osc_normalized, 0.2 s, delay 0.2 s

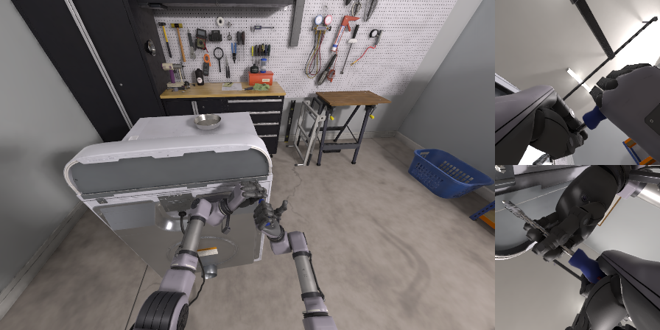R 570 -81 966, 13 -28 95, -1 96 29, 15, tips 7 9 124, 21 39 64, 5 37 63, -11 35 60, -27 36 56. L 638 -62 907, 17 -98 -3, -1 3 -100, 0, tips 12 -44 123, 20 -46 124, 5 -50 125, -10 -43 119, -29 -52 109. Base. Head 0 40. Camera 243 -1 1385, 76 0 -64, 0 -100 0

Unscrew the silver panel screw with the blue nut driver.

[-0.010, -0.006, -0.002, -0.002, -0.037, -0.011, 0.57, 0.000, 0.000, 0.000, 0.000, 0.000, 0.000, 0.000, 0.005, 0.003, 0.000, 0.000, 0.000, 0.000, 0.005, -0.015, 0.000, 0.000, 0.000, 0.000, 0.000, 0.000, 1.00, 0.000, 0.000, 0.000, 0.000, 0.000, 0.000, 0.000, 0.000, 0.000, 0.000, 0.000, 0.000, 0.000, 0.000, 0.000, 0.000, 0.000, 0.000, 0.000, 0.000]
